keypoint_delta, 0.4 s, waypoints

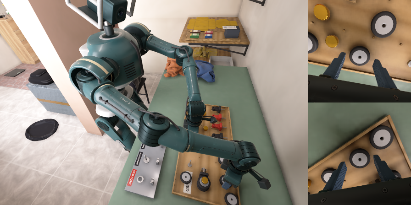R 253 658 224, -1 100 0, -58 0 -81, 60. L 142 658 429, 0 100 1, -26 1 -96, 61. Base. Camera 703, -5 68 73, 100 7 0

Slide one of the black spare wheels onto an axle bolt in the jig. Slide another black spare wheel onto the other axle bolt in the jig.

R500523499500499501500499501 L499521500501500500501501500
